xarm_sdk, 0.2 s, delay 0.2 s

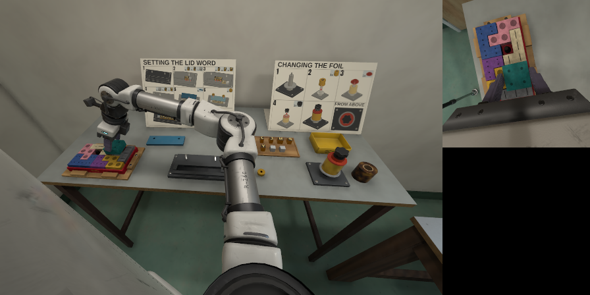R 449 623 81, -19 41 -89, 90 44 1, 53. Base. Camera 241 41 510, 62 36 -70, 50 -87 0
arm.set_servo_cartesian([448.8, 622.7, 80.9, 179.4, -27.0, 116.6])
arm.set_gripper_position(412)
base.move(0.0, 0.0, 0.0)

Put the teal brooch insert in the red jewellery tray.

arm.set_servo_cartesian([448.6, 623.1, 67.4, 179.4, -27.0, 116.5])
arm.set_gripper_position(383)
base.move(0.1, -0.1, 0.0)
